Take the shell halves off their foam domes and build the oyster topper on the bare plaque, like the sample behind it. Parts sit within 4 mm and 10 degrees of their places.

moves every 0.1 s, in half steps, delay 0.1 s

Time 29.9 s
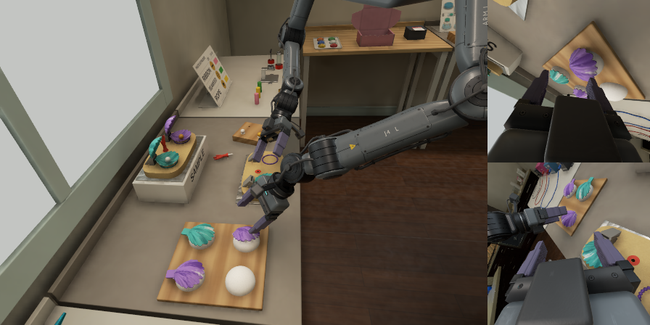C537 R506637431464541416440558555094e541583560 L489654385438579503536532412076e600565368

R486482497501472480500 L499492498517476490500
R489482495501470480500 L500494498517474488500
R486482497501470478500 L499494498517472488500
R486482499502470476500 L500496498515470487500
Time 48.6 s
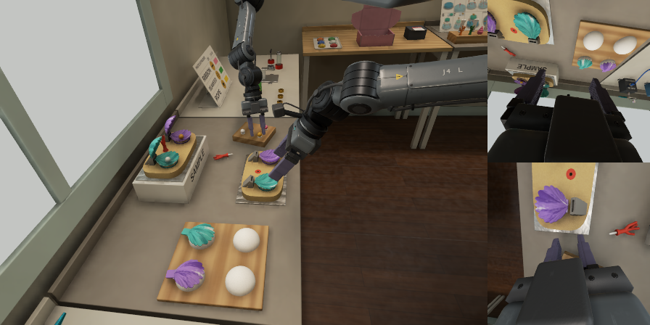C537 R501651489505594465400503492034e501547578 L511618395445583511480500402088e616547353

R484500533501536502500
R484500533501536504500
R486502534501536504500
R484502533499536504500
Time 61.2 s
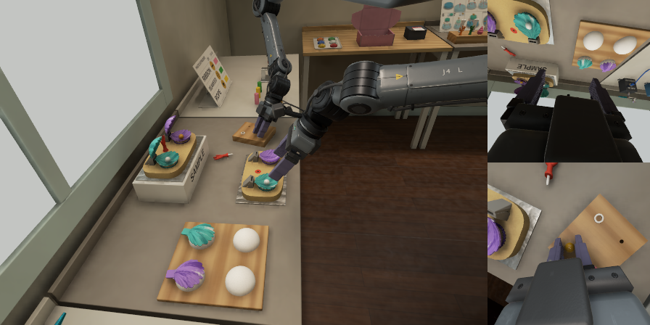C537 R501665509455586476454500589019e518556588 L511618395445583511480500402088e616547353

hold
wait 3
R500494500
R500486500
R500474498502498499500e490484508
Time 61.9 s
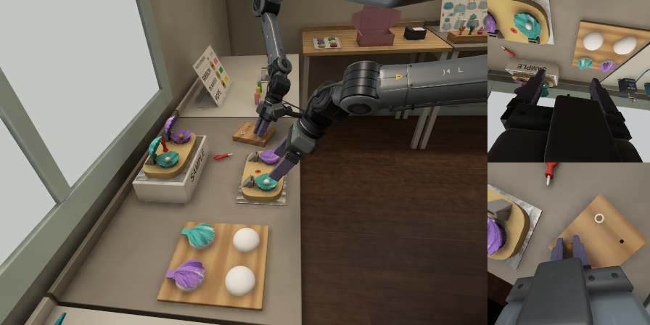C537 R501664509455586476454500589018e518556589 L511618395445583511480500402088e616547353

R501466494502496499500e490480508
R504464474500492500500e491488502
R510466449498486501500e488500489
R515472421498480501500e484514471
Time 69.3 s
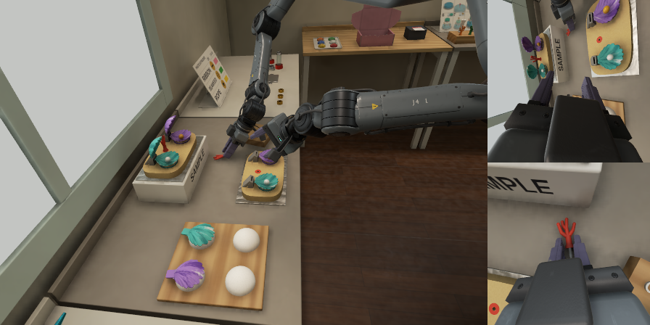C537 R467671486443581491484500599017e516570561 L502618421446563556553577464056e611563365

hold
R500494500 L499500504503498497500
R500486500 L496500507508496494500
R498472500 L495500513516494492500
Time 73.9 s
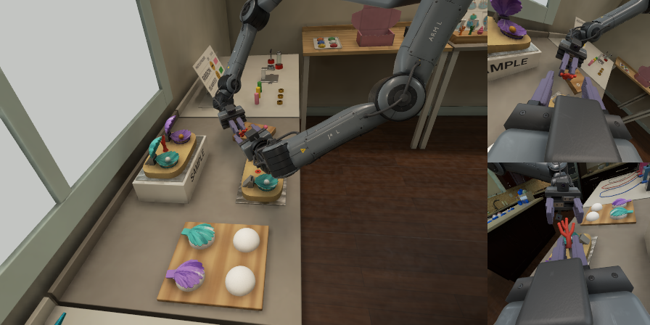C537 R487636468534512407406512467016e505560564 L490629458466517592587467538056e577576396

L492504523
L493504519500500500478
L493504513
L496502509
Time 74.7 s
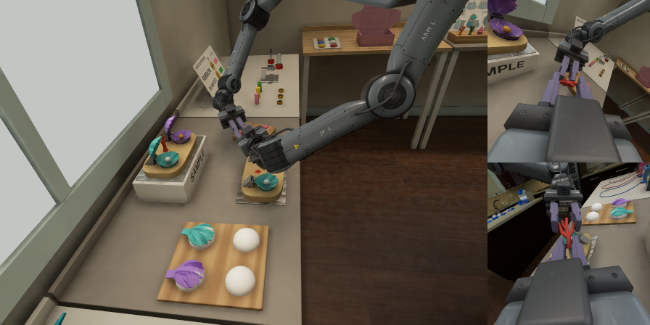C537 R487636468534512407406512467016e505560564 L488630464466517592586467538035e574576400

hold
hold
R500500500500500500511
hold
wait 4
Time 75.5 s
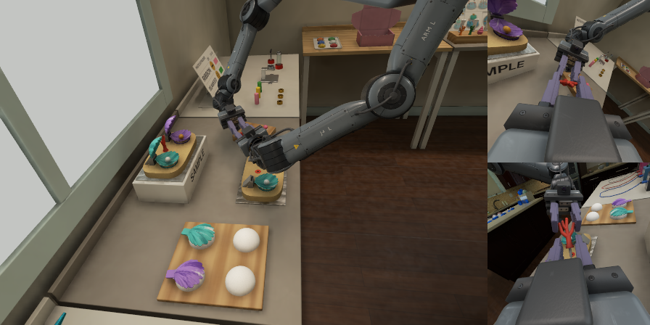C537 R487636468534512407406512467027e505560564 L488630464466517592586467538035e574576400

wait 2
R499500506 L501500496
R495498513 L502500492
R490496524 L503502488500498500500
R488496532502502500500 L506504485498498500500
R488498534508504500500 L508506485493494496500
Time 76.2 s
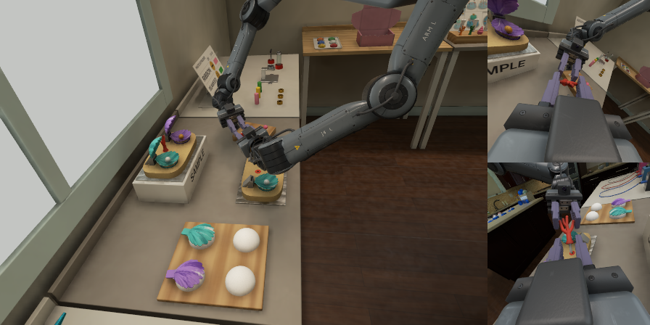C537 R486635471534512407406512467027e505559566 L488630462465517592586467539035e574576399

R487500530515508499500 L508510485490490491500
R486502521523514499500 L509516490485484486500
R488506516527518498500 L506518493480480483500
R488506516529520499500 L508518494480476483500
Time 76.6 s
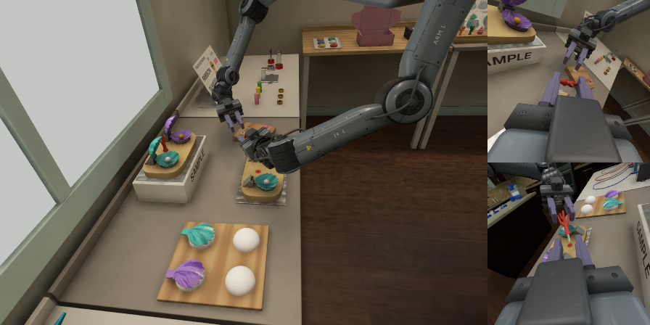C537 R483636478528522407404516475027e505554574 L490633459460527588581466548035e584580398

R486506515529522501500e499464539 L506518493480474483500
R486508515529522501500 L508518494480476483500
R486508515529522501500 L506518491480476483500e548514522
R488508516527524500500 L508520492482474483500e545514526
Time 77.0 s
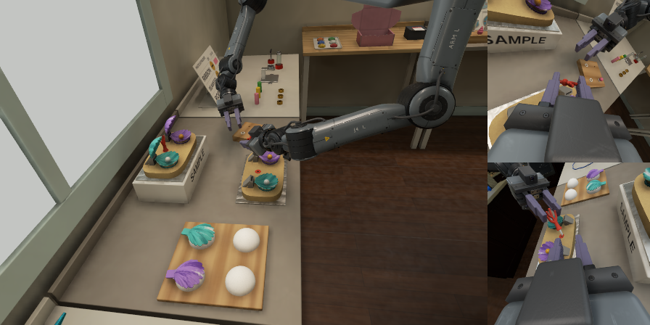C537 R480637481513542410402519495027e504547582 L491637458450546573565464567035e597584400

R487508519527524500500 L510520494481472485500
R487508519527524500500 L508518492481474485500
R486508517527524500500 L508518492481474485500
R486508517524524502500 L508518492481472487500
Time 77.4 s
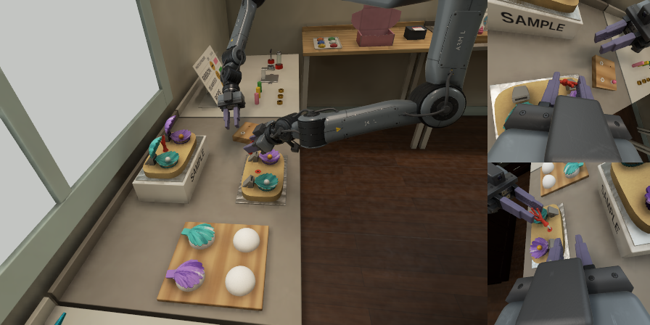C537 R477639485497560420403517517027e505543588 L493641456444562555546468583035e606586405

R487508519524526502500 L510520494481472487500
R489508520524526502500 L508520492480472489500
R487508518524526504500 L509518490480470491500
R487508518523526506500 L511518490482472491500
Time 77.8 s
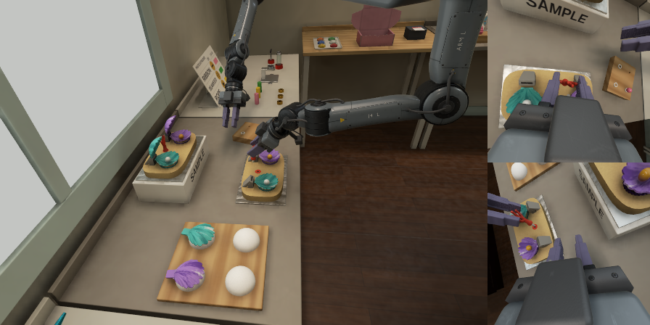C537 R474641489482574435408511538027e506541590 L495645454441574532524478595035e612588411

R489508518522524503500 L510516492483474492500
R491506512516518502500 L506512493487480493500
R494504507508512502500 L503506495491488496500
L501502496
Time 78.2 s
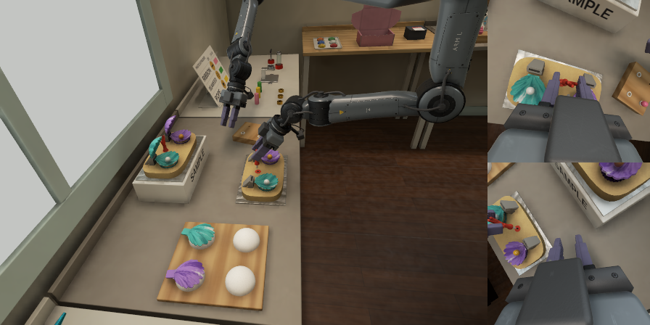C537 R472642493470582452416501555027e505542588 L497649452443581512504489599035e612588414

R500500502502500500500
hold
hold
hold
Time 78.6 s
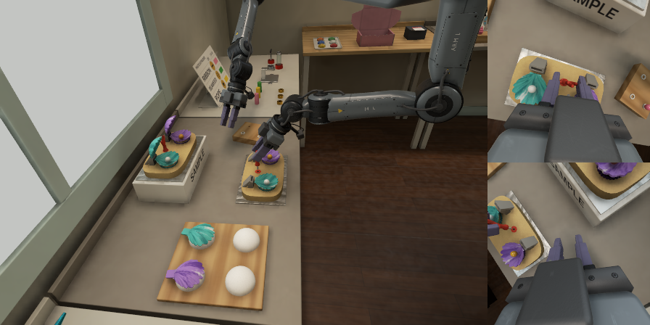C537 R471642493468583454417500556027e505542588 L497649452443582509502491600035e612588414

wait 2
L502502500500498500500
L502506500
L502512500
L500516500498498500500
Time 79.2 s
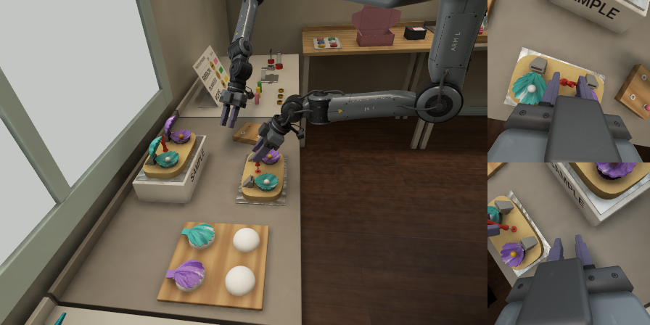C537 R471643493468583454417500556027e505542588 L498650452443582508501491600035e612588414

L500520500
L500522502
L500520500
L500516500
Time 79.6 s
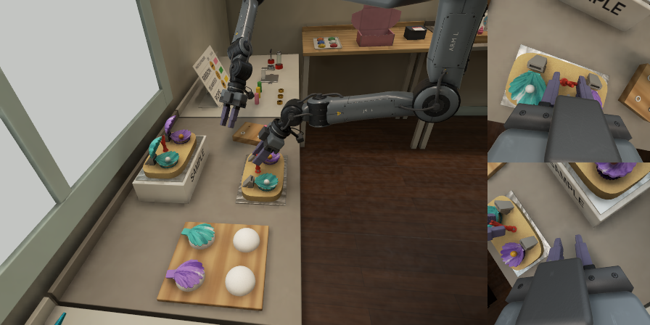C537 R471642493468583454417500556027e505542588 L498654452443582507500492600035e611588415

L500510500
L500506500
hold
hold
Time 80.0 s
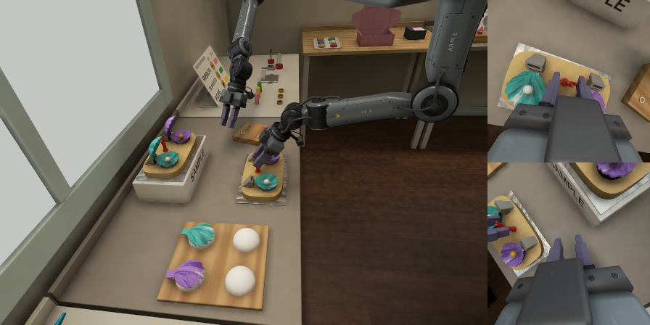C537 R471642493468583454417500556027e505542588 L498656452443582507500492600035e610588416

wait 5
L500500500500500500514
hold
hold
hold
hold
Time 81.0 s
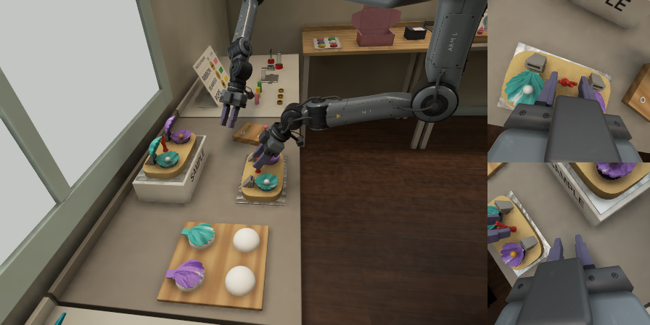C537 R471642493468583454417500556027e505542588 L498656452443582507500492600049e610588416

hold
hold
hold
L502494500
L506486499
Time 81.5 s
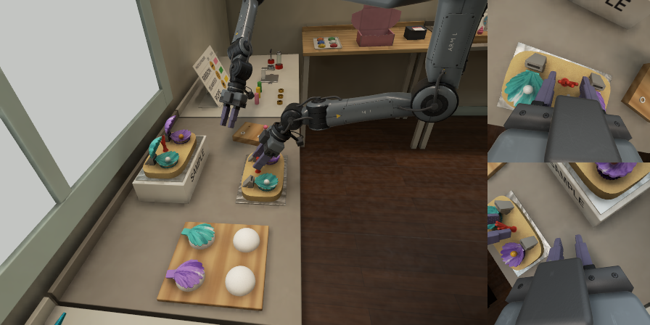C537 R471642493468583454417500556027e505542588 L498656452443582507500492600049e610588416

L511474499
L513462499
L513454499
L511452499
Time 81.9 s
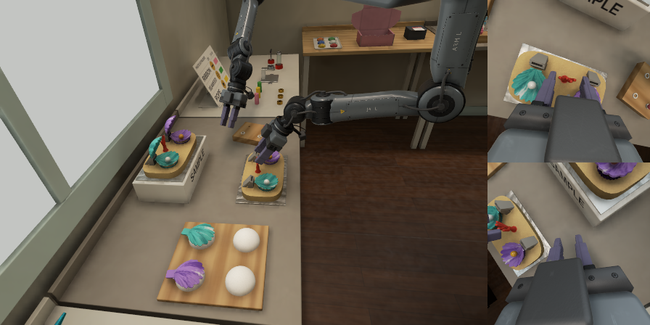C537 R471643493468583454417500556027e505542588 L500649452443582507500492600049e613588414

L506460499
L502470499
L500484498
hold
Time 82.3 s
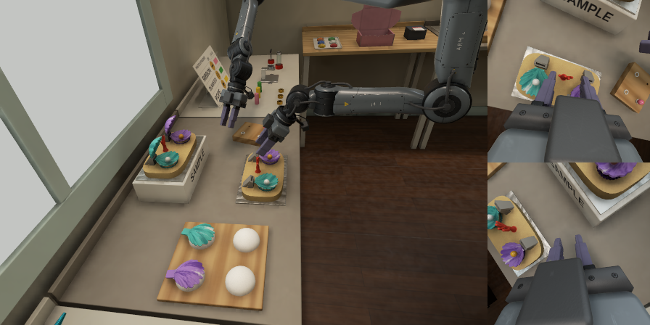C537 R471642493468583454417500556027e505542588 L501641451443582507500492600049e616588412

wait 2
B500500505
B500500513
L500500500 B500500523
B500500532
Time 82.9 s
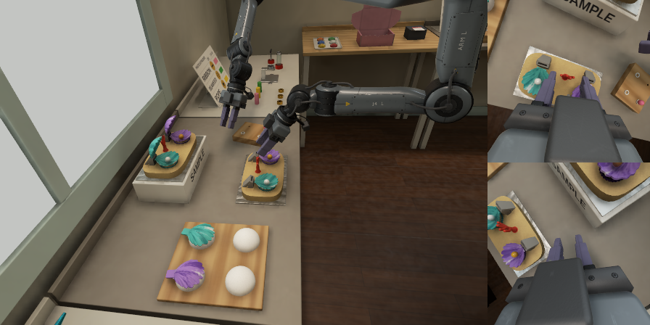C537 R471643491469583453416500555027e504542587 L502641450443582506498492600049e617588413

B500500541
B500500549
B500500556
B500500562
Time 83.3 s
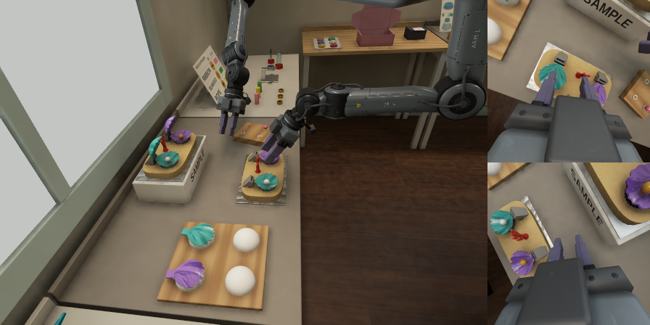C537 R472642476475583450410500544027e492542575 L507641438442582499486492599049e626588416

B500500567
B500500571
B500500575
B500500578
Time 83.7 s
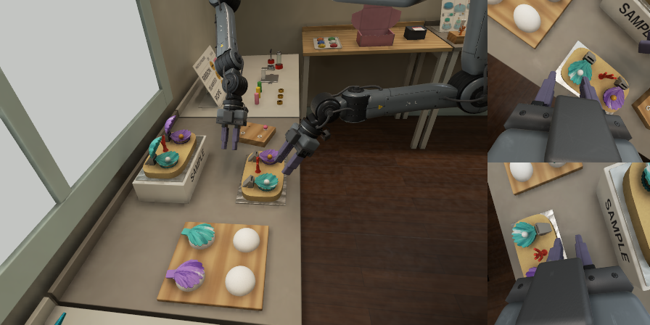C537 R477643450486583446403500525027e476542551 L519641421444582487466492594049e640588423

B499500579
B499500579
B500499578
B500499576
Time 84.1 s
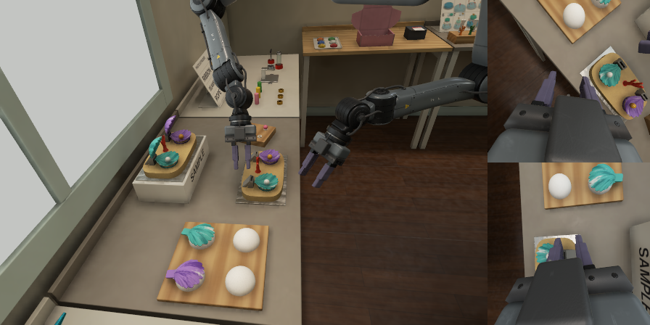C537 R489643423500583444400500500027e464542520 L537641405449582474445492583049e654588436

L498500500500500502500 B500500572
B500500568
B500500563
B500500557
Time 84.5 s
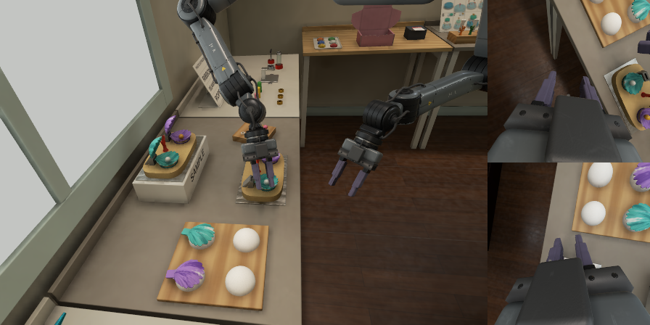C537 R506643400512583445402500478027e460542490 L557641393455581463427491568049e664588451

B500500549
B500500541
B500500533
B500500524
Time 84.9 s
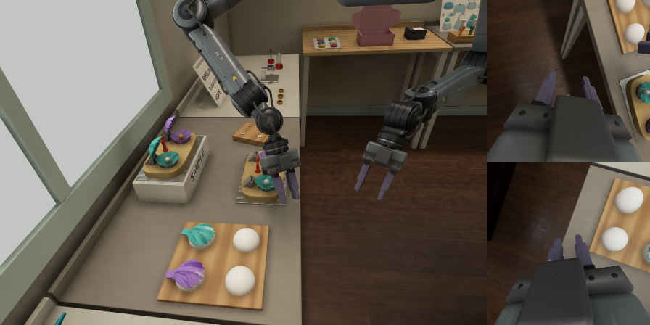C537 R521643387521583448407500463027e461542468 L572641388461581456418491556049e669588462

B500500515
hold
hold
hold
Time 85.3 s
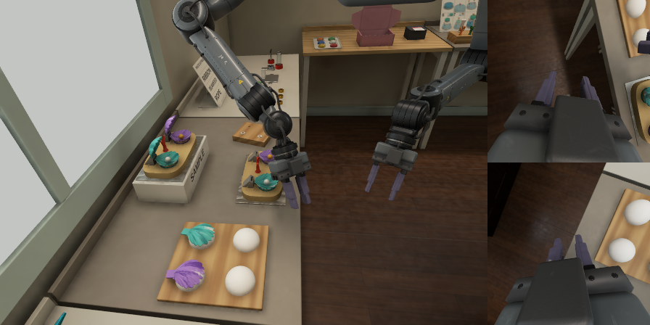C537 R526643383523583449409500458027e462542461 L577641387464581454415491552049e670588465

R492500500502506500500 B500500501
R484500500504512501540
R469498499506520499540
R457500500508528500540
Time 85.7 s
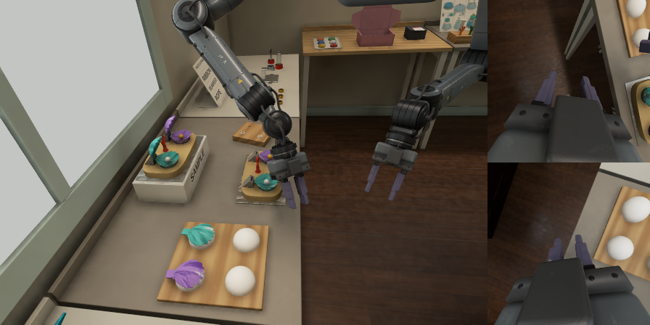C537 R524642383521583449407500462027e462542462 L577641387464581454415491552049e670588465

R449502500510534500540
R449502500510536500540
R446504501508536502539
R446506501506536501500
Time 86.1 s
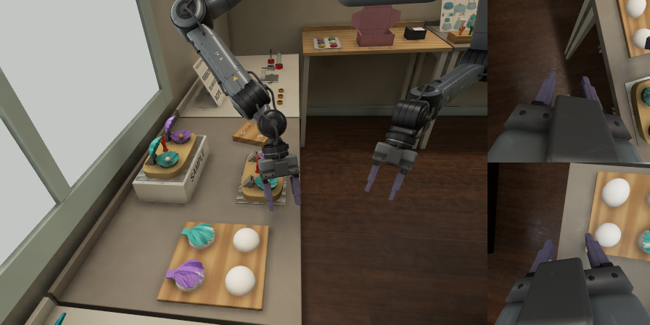C537 R514642383509587451401502486069e461541463 L577641387464581454415491552049e670588465

R447506499506536501500
R447504499506538501500e501498494
R447506499503538503500
R447508499501536502500
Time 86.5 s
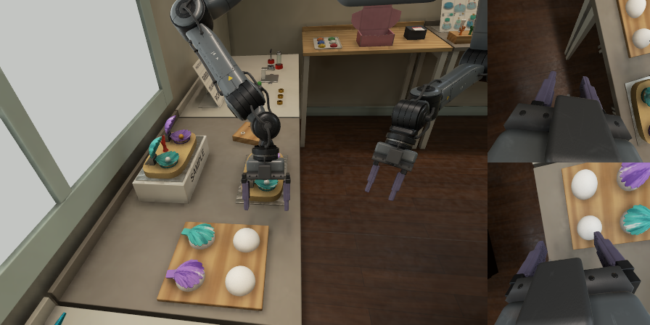C537 R502644383494589455401501515094e461541463 L577641387464581454415491552049e670587465

R448510502501536502500
R446510501501538504500
R448512502499536504500
R449512500497536503500
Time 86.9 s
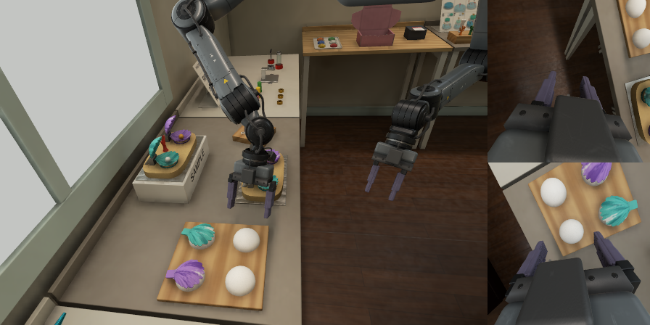C537 R490646383480589460409499542094e462542463 L577641387464581454415491552049e670587465

R447512499497538505500
R447512499497536505500e509512490
R449514500495536505500e509510490
R446514501494536507500
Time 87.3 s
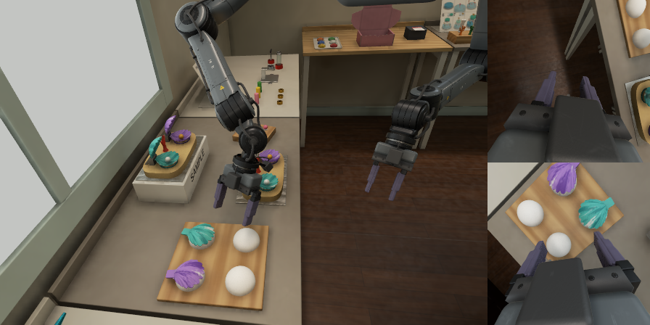C537 R478649383466588465425497566094e464545462 L577641387464581454415491552049e670588465

R448516502494536507500
R448518502492534508500
R450518502490534508500
R454518501490532508500
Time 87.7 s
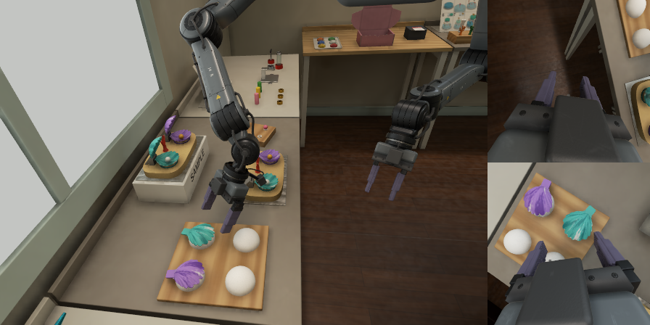C537 R466652383453584472446498584094e467549461 L577641387464581454415491552049e670588465

R467514500492522506500
R480508499495514503500
hold
R498502501
